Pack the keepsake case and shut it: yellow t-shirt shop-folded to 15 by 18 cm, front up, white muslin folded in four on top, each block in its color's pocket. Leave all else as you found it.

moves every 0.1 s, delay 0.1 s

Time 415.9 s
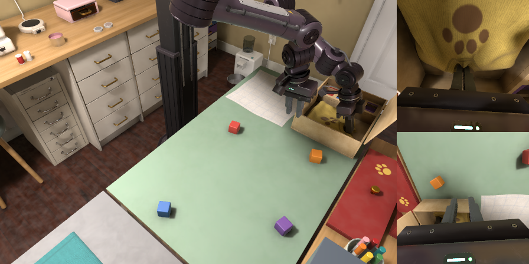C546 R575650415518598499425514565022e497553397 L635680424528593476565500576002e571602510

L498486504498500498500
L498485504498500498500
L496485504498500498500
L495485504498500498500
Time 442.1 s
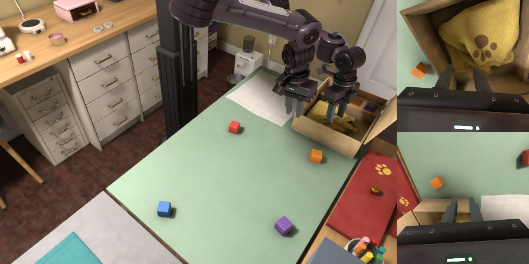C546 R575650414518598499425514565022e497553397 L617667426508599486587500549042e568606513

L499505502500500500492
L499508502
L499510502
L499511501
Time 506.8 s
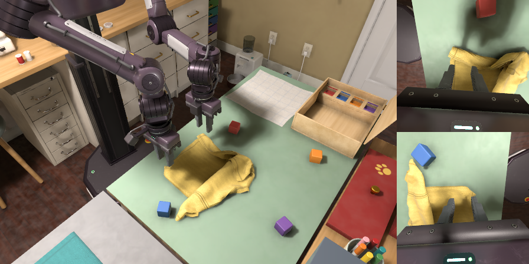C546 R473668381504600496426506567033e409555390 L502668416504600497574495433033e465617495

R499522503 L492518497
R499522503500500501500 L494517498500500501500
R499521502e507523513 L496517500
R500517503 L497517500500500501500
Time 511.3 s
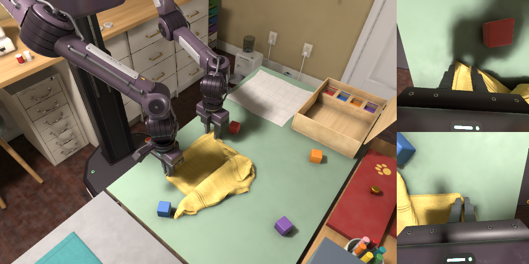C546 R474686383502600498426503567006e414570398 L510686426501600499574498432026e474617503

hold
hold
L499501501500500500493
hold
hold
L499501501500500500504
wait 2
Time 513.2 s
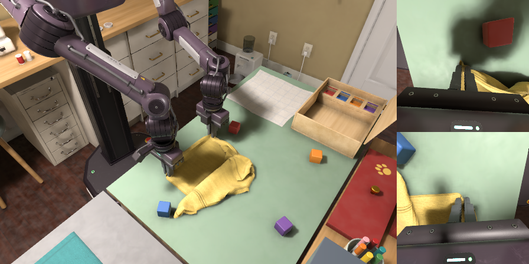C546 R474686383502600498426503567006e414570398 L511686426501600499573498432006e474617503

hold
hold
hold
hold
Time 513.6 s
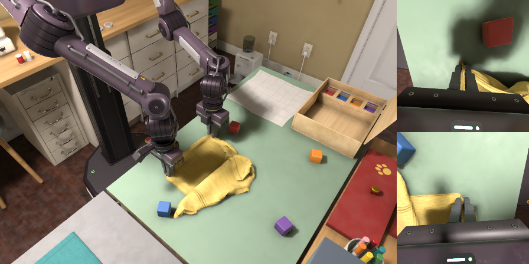C546 R474686383502600498426503567006e414570398 L511686426501600499573498432008e474617503

hold
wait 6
R498498500 L499498502
R498494500 L499495501
R499490500499500499500 L500491500499499499500
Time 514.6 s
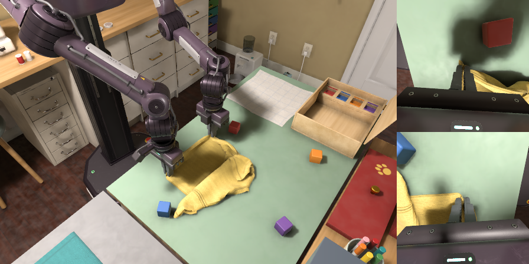C546 R474685383502600498426503567005e414570398 L511685426501600499573498432004e474617503

R499487501 L500486500499500498500
R499484501499500498500 L500484500499500498500
R499481500 L501482499498500498500
R499480500499500499500 L502481499498500498500
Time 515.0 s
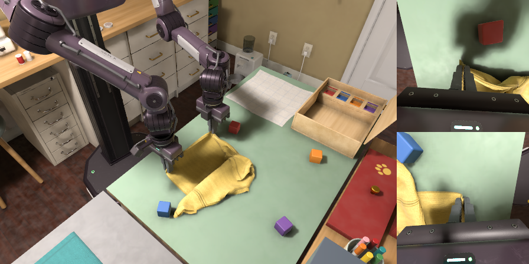C546 R474680383505600496426506567005e411566394 L511680425503600497574495433004e472617503

R500480500498500498500 L502480498498500498500
R500479500498501498500 L502479498498500498500
R500479500498500498500 L502479498498500497500
R501477498498500498500 L503477497498500497500
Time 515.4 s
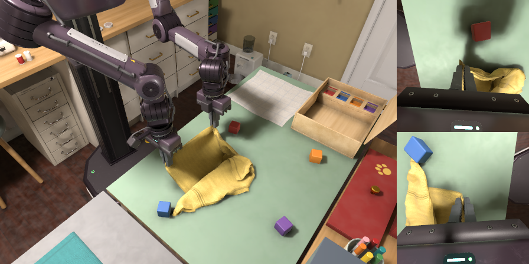C546 R475671383507600494427510567005e408560390 L513671424506600494573491433004e469618502

R502476497498500497500 L504476496497500497500
R505474496497500496500 L506473494496500496500
R507471494496500496500 L507471493496500495500
R508469492495500495500 L509469492496500495500
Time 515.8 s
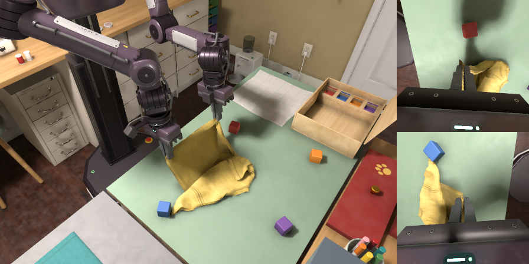C546 R477660381512599489427516567005e404553387 L515660422512599489573484433004e466618500

R509468491495500495500 L510467492495500495500
R510467491495500495500 L509466491495500494500
R510466491495500494500 L509466492495500494500
R509465491495500494500 L509466492495500494500
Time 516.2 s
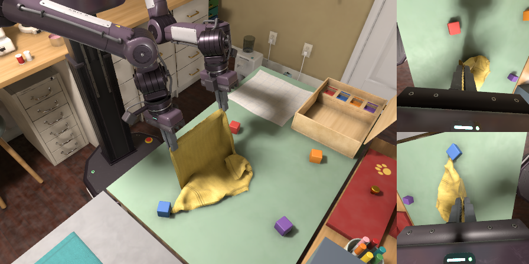C546 R481646376520596482429527565005e401546385 L519646418520596482571473435004e466617496

R508467492495500494500 L509467492495500494500
R508468493494500494500e494485499 L507468493494500494500
R506469495494500494500e495483500 L506468495494500494500
R504470496495500494500 L504469497495500494500
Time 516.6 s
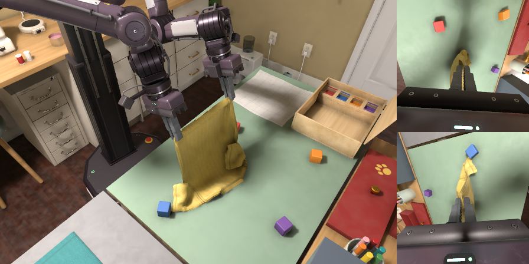C546 R485631373528592474432539562005e397539383 L523632414528592474568462438004e467615493

R504469496495500494500 L503469497495500494500
R503468496495500494500 L503469496495500494500
R502468496494500494500 L503467496494500493500
R502467496494500494500 L502466496494500493500
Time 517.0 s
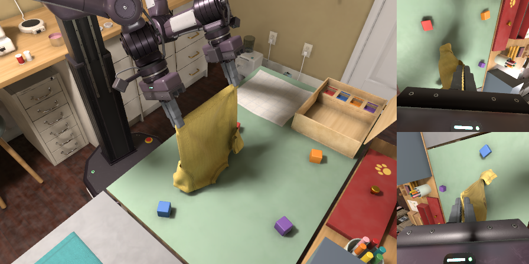C546 R487618370537587467436549559005e393532383 L525618412536587467564451441004e467614491

R502466496494500493500e490486500 L502467496494500493500
R502467497494500493500e491486501 L502467496494500493500e509494493
R501469497494500494500e492489501 L502468497494500494500
R501471497495500494500e493490501 L501471497494500494500
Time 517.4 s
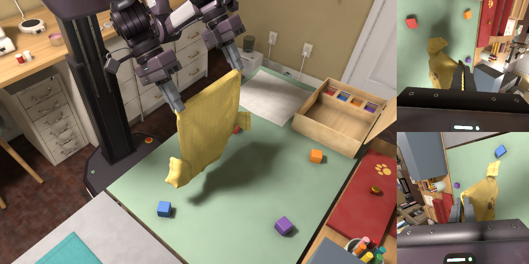C546 R488604369545579459441561554005e388526382 L526604410545580459559439446004e469613488

R501473497495500494500e493492500 L501474497495500494500
R501478497496500495500 L501478498496500495500
R501482498496500497500 L500481498496500496500
R500487499497500498500 L500486499
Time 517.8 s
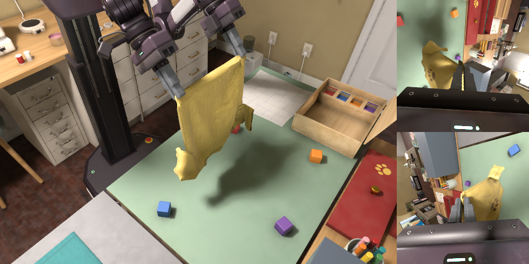C546 R489593367551573454446569549005e384522382 L527593408551573454553431451004e472611487

R499491500499500498500 L500491500498500499500
R499495500
L499498501
R500499502499500500500
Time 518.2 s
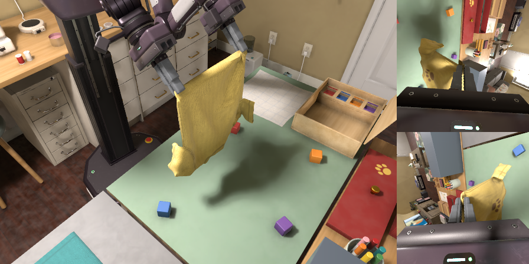C546 R489590366552571453448570548005e382521383 L527590408552571452553430452004e473610486

hold
hold
hold
hold
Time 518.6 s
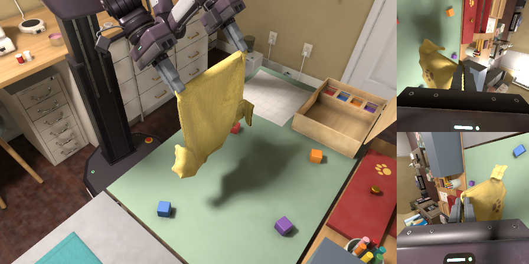C546 R489590366552571452448571548005e383521383 L527590408552571452553430452004e473610486

hold
hold
hold
hold
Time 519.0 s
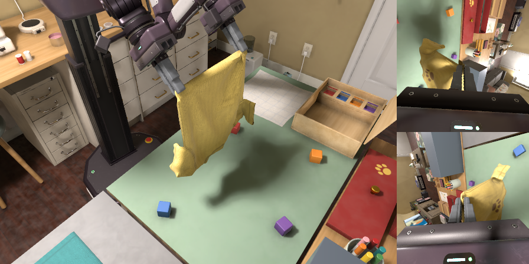C546 R489590366552571452448571548005e383521383 L527590408552571452553430452004e473610486

hold
hold
hold
hold
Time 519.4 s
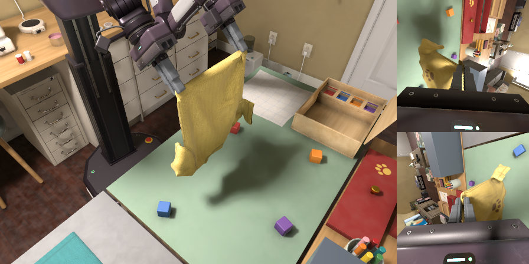C546 R489590366552571452448571548005e383521383 L527590408552571452553430452004e473610486

hold
hold
hold
hold
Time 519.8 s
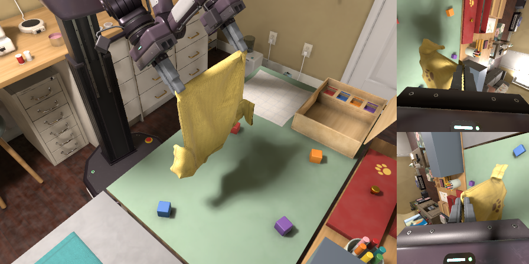C546 R489590366552571452448571548005e383521383 L527590408552571452553430452004e473610486

hold
B502500500
B507501500
B515502500
B523502500
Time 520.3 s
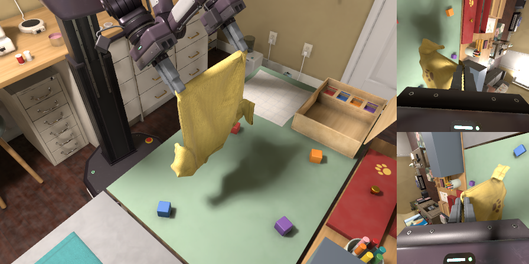C546 R489590366552570452448571547005e383521382 L527590407552571452552429452004e474610485

B530503500
B536504499
B540504499
B543504500
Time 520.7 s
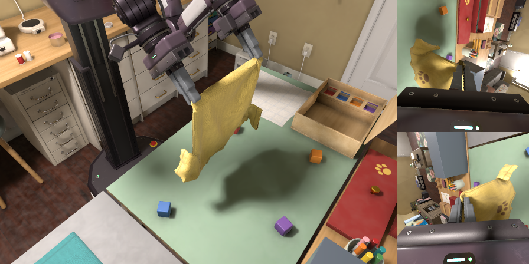C546 R499590357552571452448571548005e393521373 L537591398552571452552430452004e484610477

B544505500
B544505499
B542504499
B539504500
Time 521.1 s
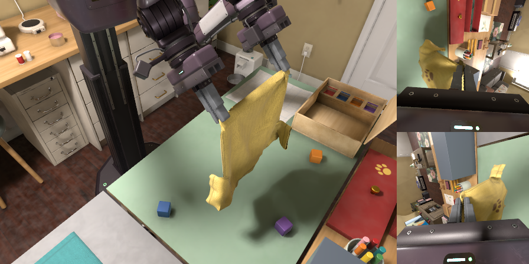C546 R512590343552571452448571548005e406521360 L550591384551571452552430452004e497610463

B535504500
B529503500
B523502500
B515502500
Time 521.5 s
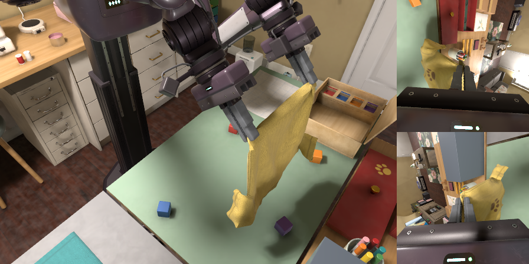C546 R524590332552571452448571548005e417521349 L562591373551571452552430452004e508610452

R497498502 L497498503500500499500 B507501500
L498498503
hold
hold
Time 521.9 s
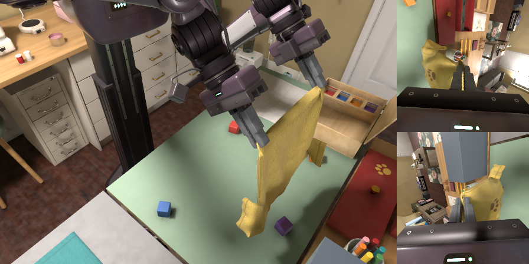C546 R526590329552571452448571548005e420520346 L565591371552571452552429452004e511610449

hold
hold
hold
hold
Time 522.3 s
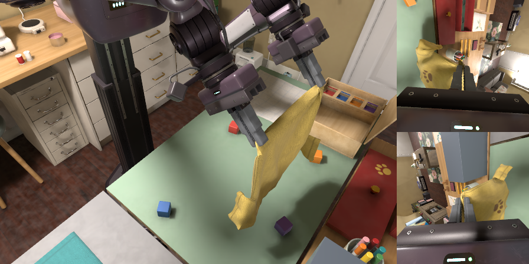C546 R526590329552571452448571548005e420521346 L564591371552571452552429452004e511610449

L498498502
hold
hold
hold
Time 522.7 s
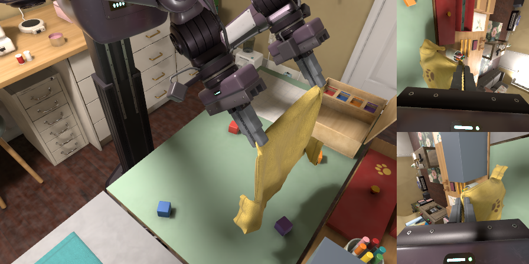C546 R526590329552571452448571548005e420521346 L564590371552571452552429452004e511610449

hold
R500503501 L500502501
R500506501 L500505502
R500508501 L500508502
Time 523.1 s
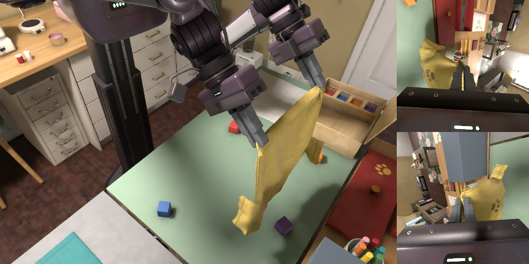C546 R526591329552571452448571548005e420521346 L565591370552571452552429452004e512610450

R501510501501500500500 L500509501500500501500
R500511501501500501500 L500511501501500501500
R499511501501500501500 L500511501
R498510502 L498510503
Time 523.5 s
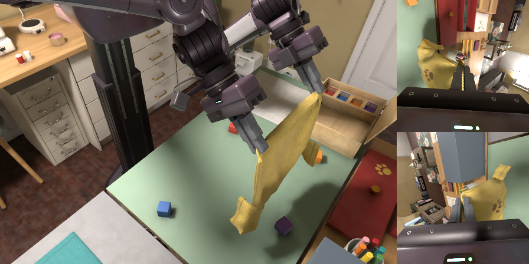C546 R527595329551571453447570548005e421523345 L565595371551572453553430451004e513611453

R496510504501500501500 L495509505500500501500
R492509507 L492508507501500501500
R490508509501500501500 L490508508501500501500
R488509510501500501500 L488509510501500501500
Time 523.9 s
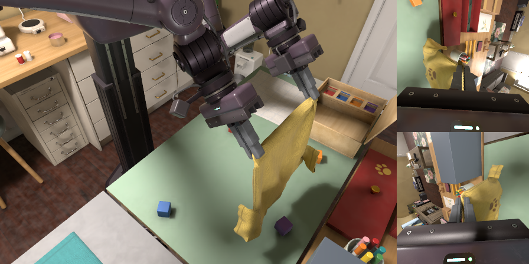C546 R525600331551573454447569549005e421525344 L564600372551573453553431451004e513613457

R487510511501500501500 L487510512501500501500
R486511513501500502500e499502499 L487511513502500502500
R486511513502500502500e500500500 L487511513502500502500
R486512513502500502500 L486512513502500502500
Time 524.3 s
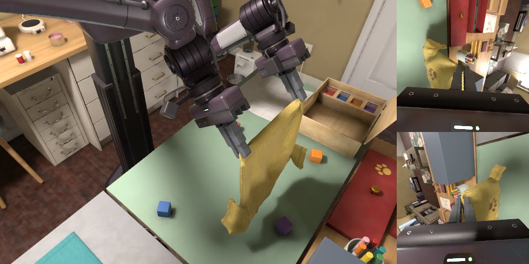C546 R520605335549575455445567551005e419526344 L558605377549575455555433449004e507616460

R485513514502500502500 L485513514502500502500
R484514515502500502500 L484514515502500502500
R483515516502500503500 L482514516502500503500
R482515517503500503500 L481515517503500503500
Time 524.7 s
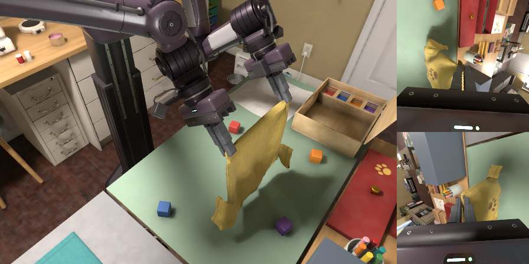C546 R514611341547577457443563553005e418527343 L552611382547577457557437447004e501619465

R481516518503500503500 L481517517503500503500
R480518518503500504500 L481518517503500504500e482504511
R480518518503500504500e501504499 L481518518503500504500e481503511
R481519518503500504500e501505499 L481519518504500504500e486503517
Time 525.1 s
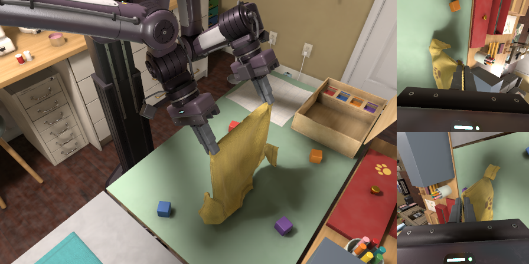C546 R506618348543581461440558555005e417530342 L544618390543581460560442445004e492622472

R480521518503500504500e502508499 L480521519504500504500e493503526
R480523519504500504500e502510498 L480523520504500504500e494502527
R480523519504500504500e502511498 L480524519503500504500e492501524
R479525520504500505500e503512498 L479525519504500505500e492500522
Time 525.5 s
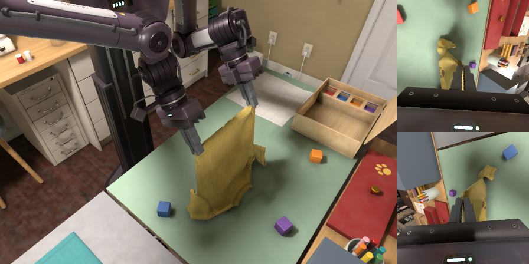C546 R497628356538586465437552558005e417533341 L536627398538586465563449442004e488623482

R479525520504500505500e503513499 L478526519504500505500e493499523
R478526520504500505500e503514499 L479526520504500505500e500497528
R478527519504500504500e503514499 L479527520505500505500e504496529
R480526519504500504500 L480527519505500505500e503496525
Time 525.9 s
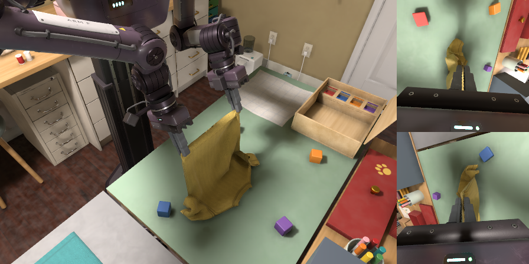C546 R488639364532590471434543561005e419539341 L527639406532590470566457439003e486622495

R480526519504500505500 L480527518504500505500e502496521
R480526519505500505500 L480527519504500505500e503495519
R480527518505500505500 L479527519504500505500e506495519
R479528518504500505500 L479528518505500505500
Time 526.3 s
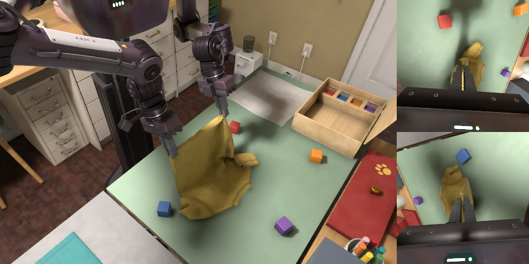C546 R480651373525594477431534564005e421545341 L518651414525594477569466437003e488620506

R479528518504500505500 L480529518505500505500
R480528518505500505500 L480528518504500505500
R482527517505500505500e498523502 L482527517504500505500
R484524515504500504500e494525502 L484525515504500505500
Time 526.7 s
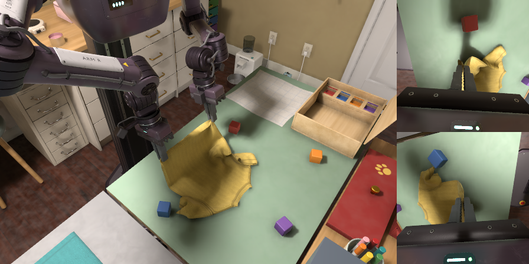C546 R471664380518597483429524566005e422554341 L509663422519597483571475435003e495617514

R485521513503500504500e494523502 L485522513504500505500
R487519511503500503500e498516503 L486520511503500504500
R489518510503500503500e501512503 L488519511503500503500
R490517509503500503500e495516503 L490517510502501503500
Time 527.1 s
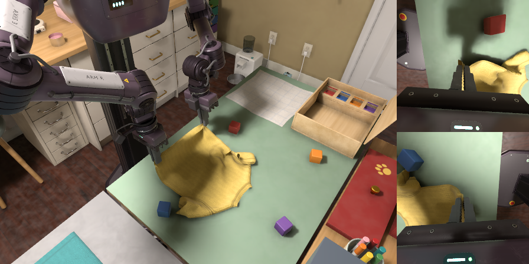C546 R465674386512599489428517567005e420563342 L503674428512599489573484433003e500615518

R490516509502500503500e491520503 L491516508502500503500
R491515508502500502500 L491515508502500502500
R492513507502500501500 L492513507502500502500
R494509505501500501500 L495509505
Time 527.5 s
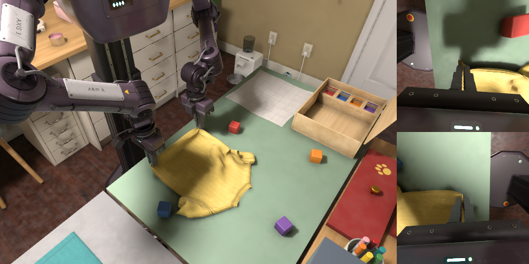C546 R461681390508599493427511568005e418570344 L499681431508599493573489433003e505613519

R496505503501500501500 L496506503501500501500
R498502502
L499500501500500501500
hold
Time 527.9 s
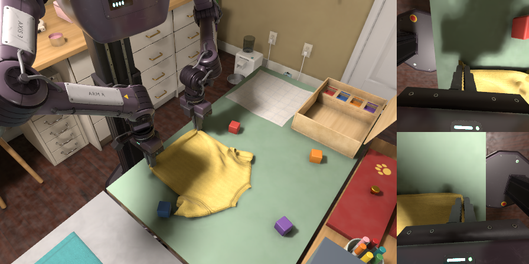C546 R459684391507600494427509568005e418572344 L498684433507600494573491433003e507613518

hold
L499500501
hold
R500500500
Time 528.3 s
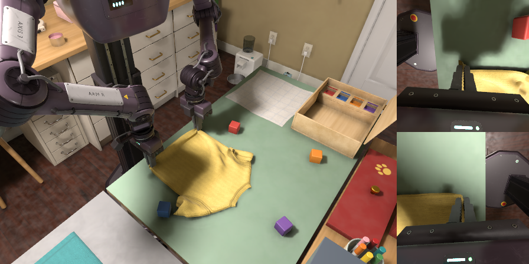C546 R459684391507600494427509568005e418572344 L498684433506600494573491433003e506613519

hold
hold
hold
R501501500502500502500 L501500498502500502500
R502502499503500504500 L502501498504500504500
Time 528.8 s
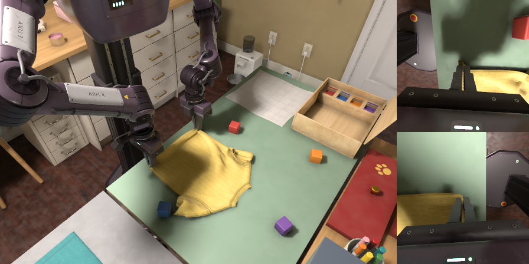C546 R459684391507600494427509568005e418572344 L498684433506600494573491433003e506613519

R502503498502500503500 L501503500
R501503498501500501507 L501503500501500500510
L500502501500500500509
R498500502500500500517 L498501502500500500519
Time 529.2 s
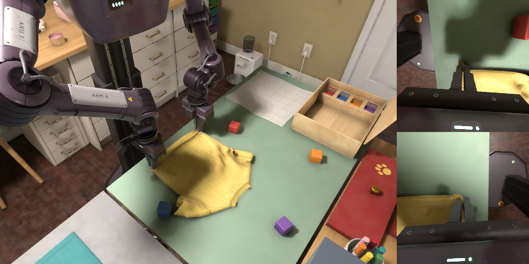C546 R460685390503600498427504568005e419573345 L499685432503600498573496432003e497616516

R496500503 L496500503
R495501505500500500527 L495500504500500500529
R495500505 L495500504
R495500505500500500511 L495500505500500500514
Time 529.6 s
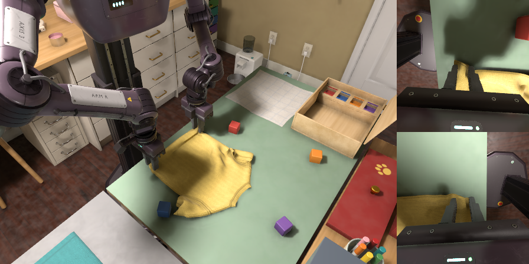C546 R459686391503600498427504568031e418573345 L497685433503600498573497432028e498616517

R495500504 L495500505
R495500504 L495499504
R495499504 L496498504
R496496504 L497496503
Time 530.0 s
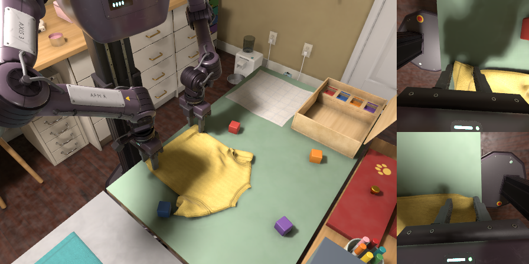C546 R458686393503600498427504568042e418573345 L496685434503600498574497432042e499615518

R498490502 L498490501
R499485500 L499485500
R499486501500503500500 L500485500500497500500
R500489501501505500500 L503485500499494501500
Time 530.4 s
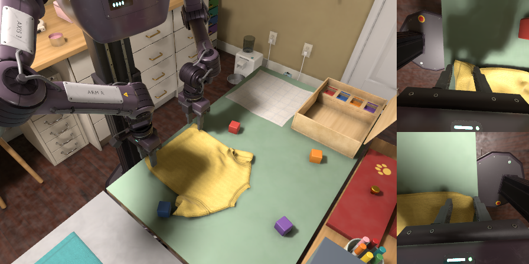C546 R457682394503600498427503568042e417572344 L495681435502600498574497432042e493615519

R501488502502507500500e498493497 L506482499499492502500
R501485503502510500500 L507480498499489502500
R501485503502511500500 L507479497499487502500
R501487503502511500500 L508480497500488502500
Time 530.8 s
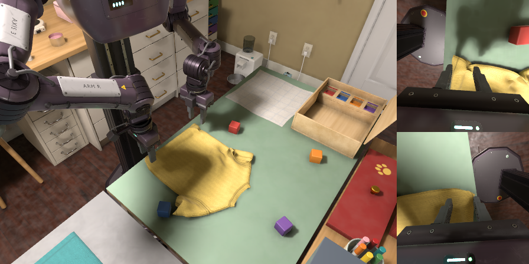C546 R457676394503600500435502576042e416569343 L497674434500600496581498442042e473615515

R501491503501507500500 L505488499500492501500
Le500499502
R500499502500501500497 L501499501e509500510
R501498503500504500500 L503497500500496500500e503499505
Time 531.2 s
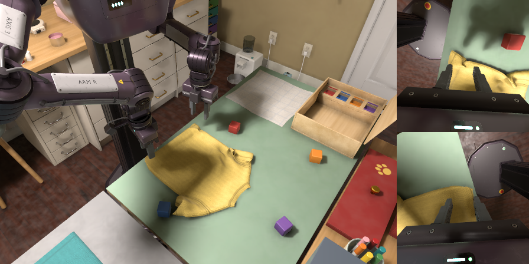C546 R457672395503600501443500582042e414568342 L499668433498600496588499452042e462614509

R501496503500508500500 L506493497499490501497e495500495
R503496505500511500500 L508494494499487501500
R504498506500512500500 L509497492499487500500
R503499505500509500500 L507499494500491500500
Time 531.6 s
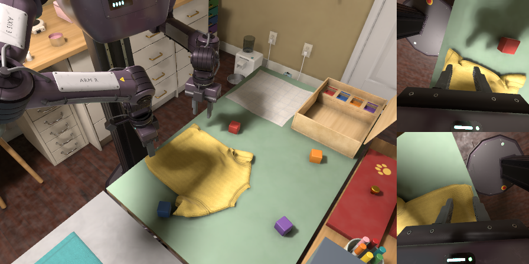C546 R458671396503600501452500588039e415569343 L502666432498600495593500463042e461614509

L503500498500496500500e506502502
R500500502 Le508500508
R501500504500503500500 L501499499500497500500e508501506
R506500509500509500500 L507499494499490500500
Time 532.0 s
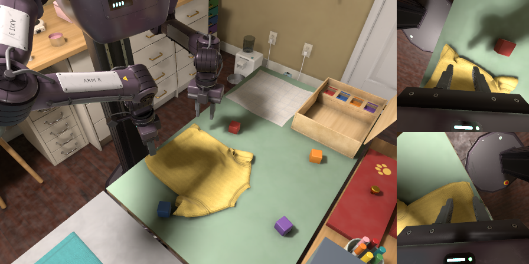C546 R459671397503600501460500592039e416570343 L504666430498600495596500472039e464614509

R510501514500513500500 L513500489499485500500
R514501517500515501500 L516501487499483500500
R516501519500516501497e524510511 L516501486500482500500
R517501521500517500500 L517501486500481500500
